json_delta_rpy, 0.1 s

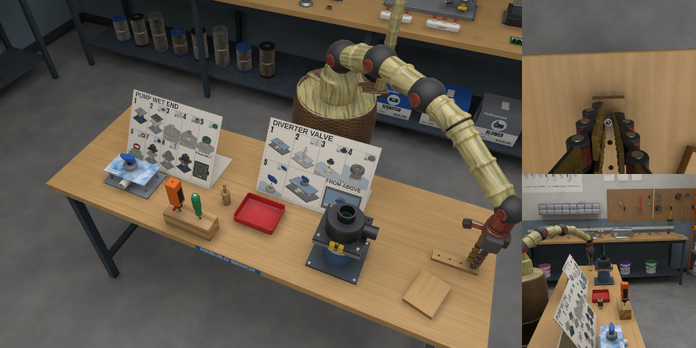R 748 413 42, 0 -1 -100, 92 -38 0, 9. Base. Camera 1516 -243 1259, -69 -4 -72, -4 100 -2

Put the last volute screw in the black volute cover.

{"arm": {"grip": 0.00}}
